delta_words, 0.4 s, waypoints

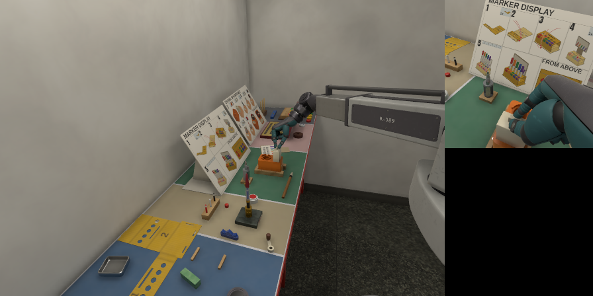R 210 480 977, -17 88 -44, -92 2 38, 0, tips 16 46 122, 16 61 122, 7 35 74, -8 29 64, -17 31 56. Base. Camera 1413, -4 43 90, 100 9 0

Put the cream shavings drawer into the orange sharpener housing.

R down 11 tipaway 0t502518491i502486496m500499498r500500499l500500500 B500500500
